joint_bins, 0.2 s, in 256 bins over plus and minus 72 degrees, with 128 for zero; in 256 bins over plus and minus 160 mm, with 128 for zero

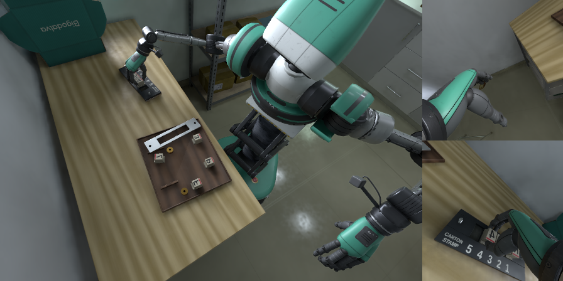R joints -22 50 55 104 71 -72 -16, 386 -582 48, 1 1 -100, 100 -7 1, 26, tips 15 27 124, 24 67 125, 7 68 125, -10 43 56, -22 42 51. L joints 108 118 -79 133 89 -67 17, 383 416 176, 0 -1 -100, -100 1 0, 96, tips 15 12 123, 21 -106 124, 4 -106 125, -13 -107 122, -28 -104 102. Torso joints 169. Base. Camera 697 163 786, -40 -30 -86, -72 69 9

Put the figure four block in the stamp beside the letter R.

128 128 128 128 128 128 128 30 128 128 128 128 128 128 128 128 128 128 128 128 128 128 128 128 128 128 128 128 128 128 255 128 128 128 128 128 128 128 128 128 128 128 128 128 128 128 128 128 128 128
